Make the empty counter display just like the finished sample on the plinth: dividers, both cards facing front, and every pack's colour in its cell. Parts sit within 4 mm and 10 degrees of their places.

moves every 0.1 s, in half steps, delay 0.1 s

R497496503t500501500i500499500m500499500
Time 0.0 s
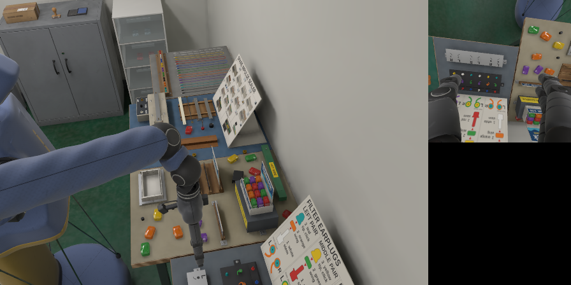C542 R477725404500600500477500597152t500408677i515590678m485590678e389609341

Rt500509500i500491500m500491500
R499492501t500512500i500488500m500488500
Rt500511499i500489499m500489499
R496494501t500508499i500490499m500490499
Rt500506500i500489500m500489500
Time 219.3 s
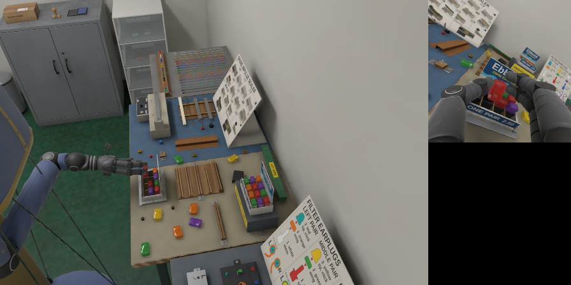C542 R416768515597523510520452415023t500477677i515521678m485524678e321753401

Rm500496499
Ri500501500
Rt500502500
hold
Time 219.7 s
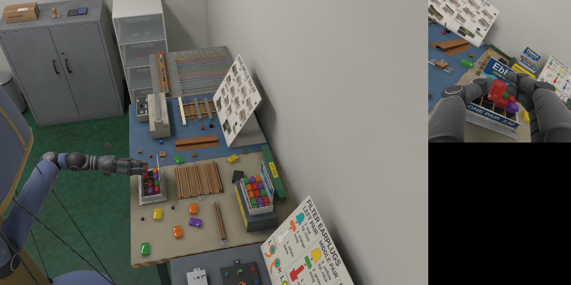C542 R416768515597524510521452415023t500477677i515520678m485524679e321753401

R499498499
Rt500502499m500497499 B500501500
R500498497 B499502499
R500498497i500501500 B499503499
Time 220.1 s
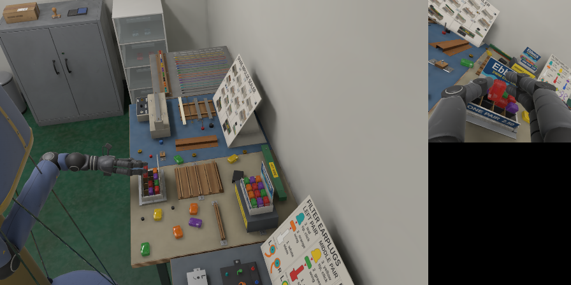C542 R417768515597524510521452415023t500476677i515521678m485524679e321753401

R497498497 B499503500
R499500496t500503499i500499500m500496499 B499503500
R500500494 B499503499
R500498494t500504499m500495499 B499504499
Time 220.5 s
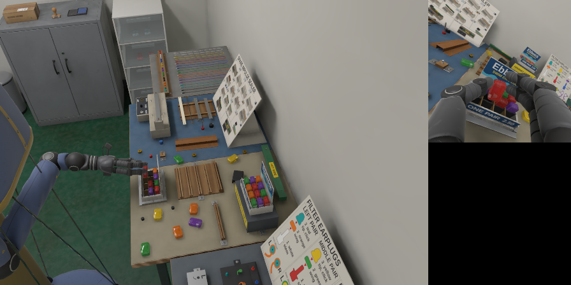C542 R416768515597524510520452415023t500476677i515521678m485524679e321753401

R500498494 B499505499
R500500494 B499505499
R502500493t500503499m500496499 B499505499
R500498492t500502500i500501500 B499505499
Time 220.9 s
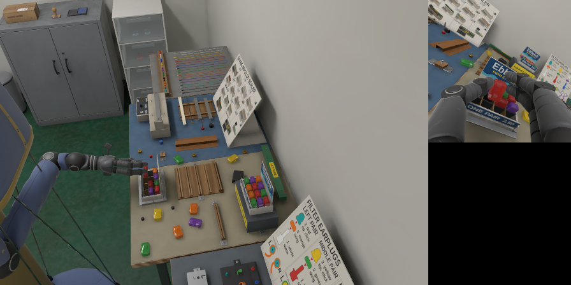C542 R416768515597524510520452415022t500477677i515520678m485524679e320754401

R500498492t500501500 B498506499
R502498490m500497499 B498507498
R502498490i500501500 B499507498
R502498490 B498507499
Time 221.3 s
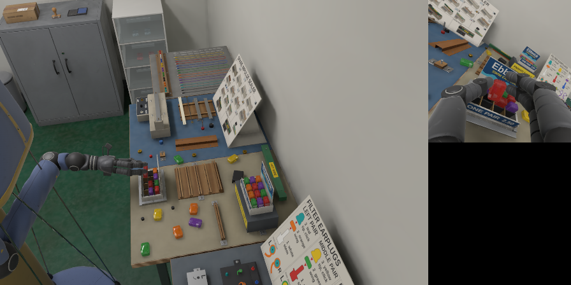C542 R416768515597524509520452415023t500476677i515521678m485524679e319754402

R503500489500498500500e511502482 B498507499
R502500487e512502481 B498508498
R502498487 B498509498
R501498489 B498509498
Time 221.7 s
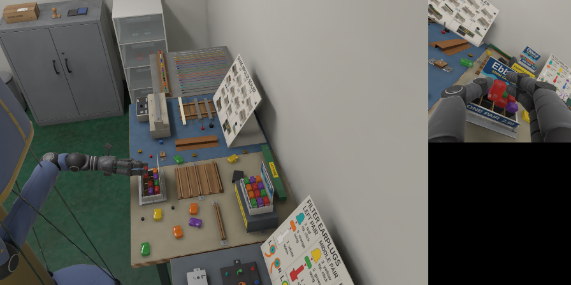C542 R417768515597524510520452415024t500476677i515521678m485524679e319754401

R502498487 B498509498
R503498486 B497509498
R503500486 B497510498
R502498485499498499500 B498511498
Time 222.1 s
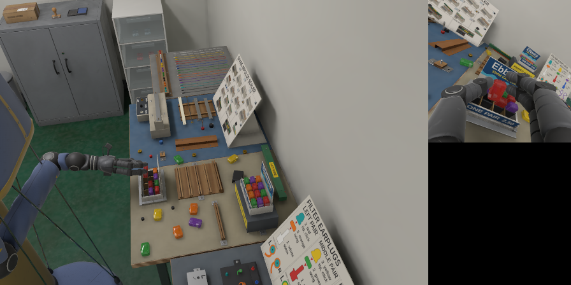C542 R417768515597524509520452414024t500476677i515521678m485524679e318755402

R502498485 B498511498
R505500485 B497511498
R505500482 B497511497
R505498482e512502475 B497511497
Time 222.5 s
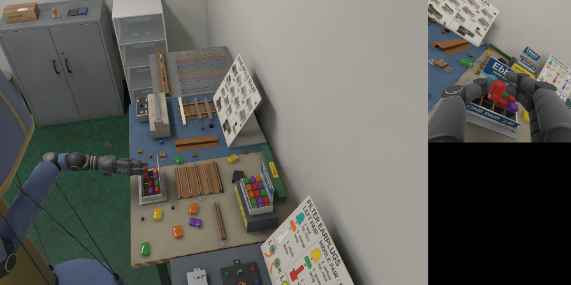C542 R417768515597524509520452415024t500476677i515521678m485524679e317755402

R504498483500498500500 B497512498
R505498482 B497512498
R505498482 B497512497
R505498482 B497513497
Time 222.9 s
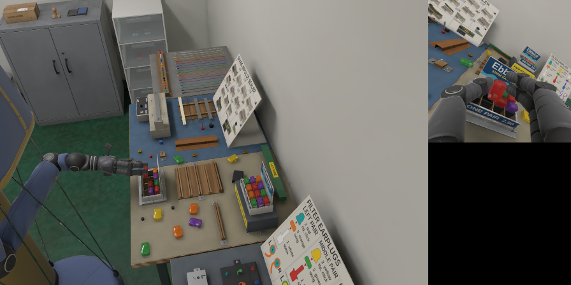C542 R417768515597524509520452415024t500476677i515521678m485524679e316755402

R504498480501498499500 B496513497
R504500480 B496513497
R505498479 B497514497
R505498479 B497514497
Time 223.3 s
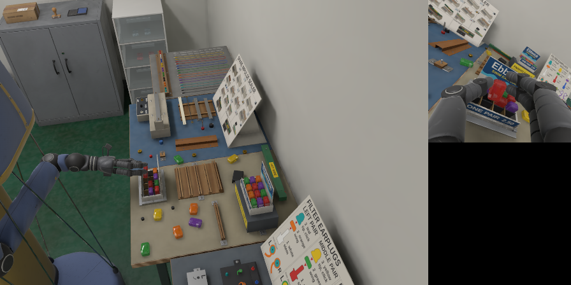C542 R416768515597523510520452414024t500476677i515521678m485524679e315755402

R505500479e513498472 B496514497
R505500479500498500500 B496515497
R507498478 B496515497
R507498478 B496515497
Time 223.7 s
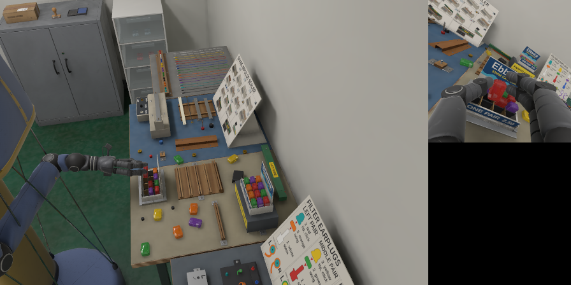C542 R417768515597523510520452414024t500476677i515521678m485524679e314755402

R507498478 B497515497
R505498476500498500500 B497515497
R505500476 B496515497
R505498476499498499500 B496516497
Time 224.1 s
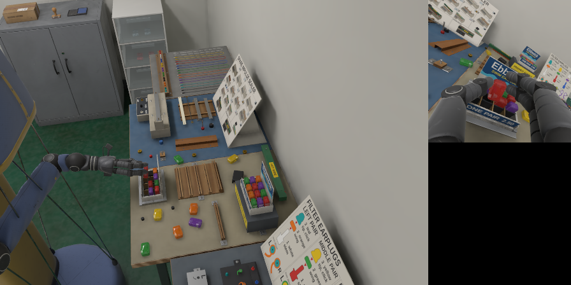C542 R417768515597524509520452414024t500476677i515521678m485524679e312754402

R505498476 B496516497
R507500478e513496469 B496516496
R505498476500498500500 B496516496
R507498475 B496516497
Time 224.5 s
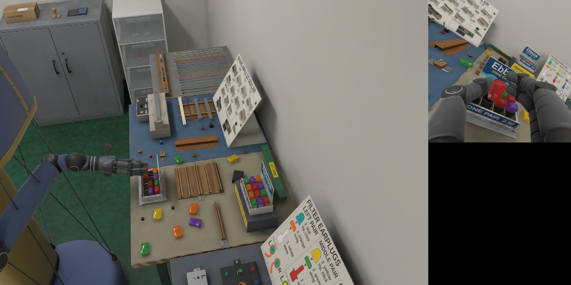C542 R417768515597523509520452415024t500476677i515521678m485524679e311753403

R507498475 B495516497
R507498475 B495516496
R505498476500498500500 B496517496
R507498475 B496517497
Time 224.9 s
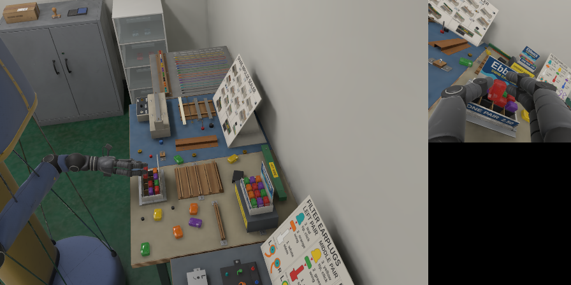C542 R416768514597523509520452414024t500476677i515521678m485524679e309752403

R508500473e513490464 B496517497
R507500475500498500500 B496517496
R507498475 B496517496
R507498472 B496517497
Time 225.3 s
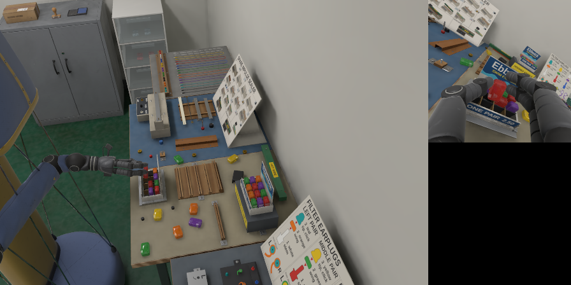C542 R417768514597524510520452414024t500476677i515521678m485524679e308750403

R507496475 B495517497
R507498475499498499500 B495517496
R507498475 B496517496
R507498475500498500500e513488464 B496517496
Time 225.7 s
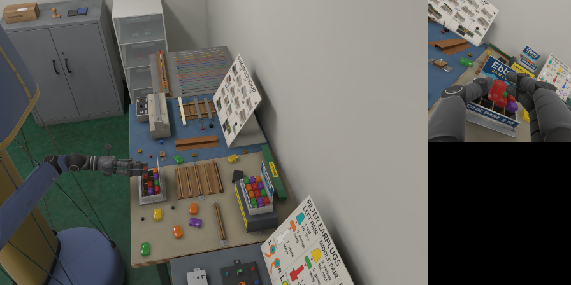C542 R416768514597523509520452415024t500476677i515521678m485524679e305748403

R507500475 B496517496
R507498475500498500500 B496517497
R505498473 B496517497
R505498473 B495517496
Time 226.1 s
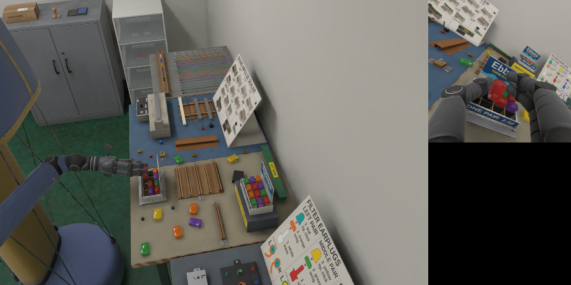C542 R417768514597524510520452415024t500476677i515521678m485524679e304745403

R507498475500498500500 B495517496
R507498475 B496517497
R507498475e511484465 B496517497
R508498473 B496516496
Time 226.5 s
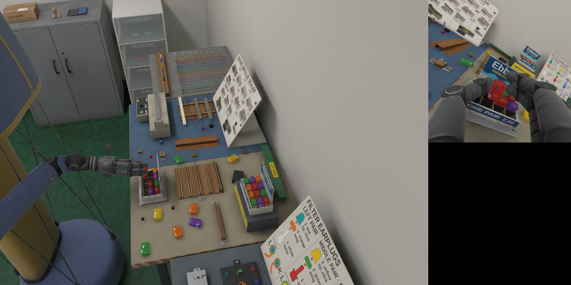C542 R416768515597524509520452414024t500476677i515521678m485524679e302742404

R508498476499498499500 B496516496
R507498475 B496517497
R507496475500498500500 B496516497
R505498476 B496516496
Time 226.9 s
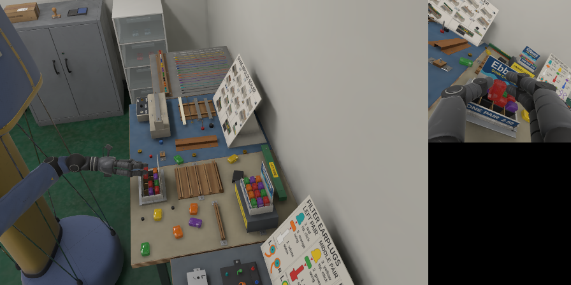C542 R417768514597523509520452415024t500476677i515521678m485524679e301739405

R507498475 B496516496
R505498476500498500500 B496516497
R505498476e511478465 B496516497
R505500476 B496516497
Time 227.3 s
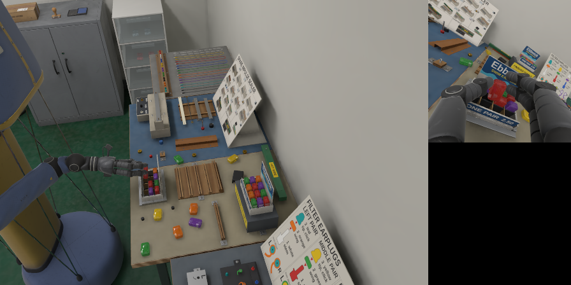C542 R416768514597524509520452414024t500476677i515521678m485524679e298736405

R507498478 B496515497
R507498478500498500500 B496515496
R508498476 B495515496
R508500473 B495515496
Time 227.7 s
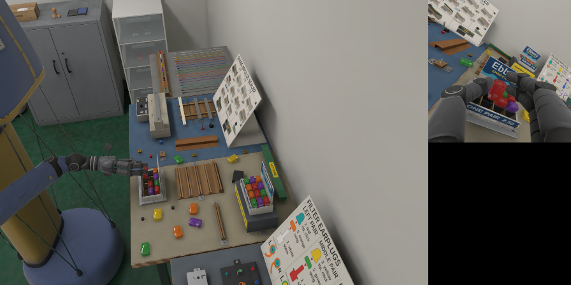C542 R416768515597523509520452414024t500476677i515521678m485524679e297732406

R508500476 B495515496
R507498480500498500500 B496514497
R505496482 B497514498
R505498482e508480473 B497514498
